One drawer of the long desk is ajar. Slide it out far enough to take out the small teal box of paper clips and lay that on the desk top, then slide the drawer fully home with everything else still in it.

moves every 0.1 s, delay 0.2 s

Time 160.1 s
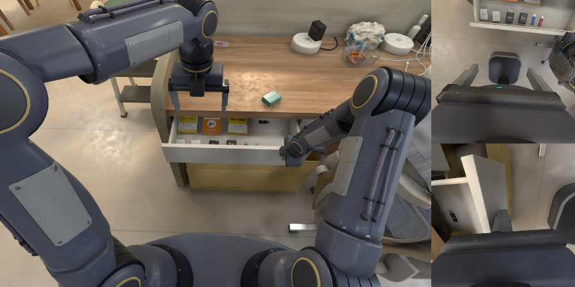C556 R570696372501593537497537407000e564569323 L489607350500600500600500497110e442536288

R502499559529500499500e454545522
R502499553529500499500e468549518
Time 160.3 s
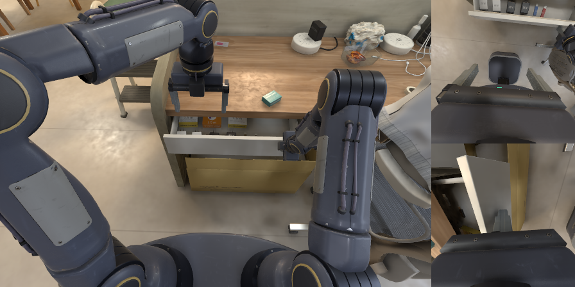C556 R571696384501584554497554416000e552577329 L489607350500600500600500497110e442536288

R502499544526500498500
R502499534521501499500
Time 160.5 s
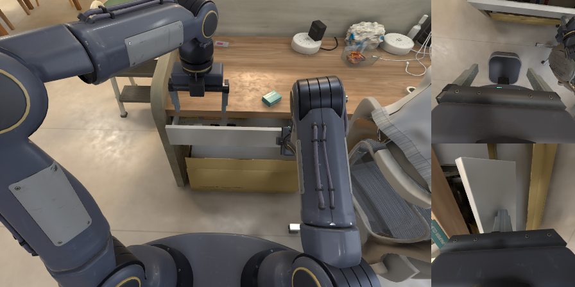C556 R571697396501572570498570428000e544587332 L489607350500600500600500497110e442536288

R501499525516501499500
R501499517511500500500
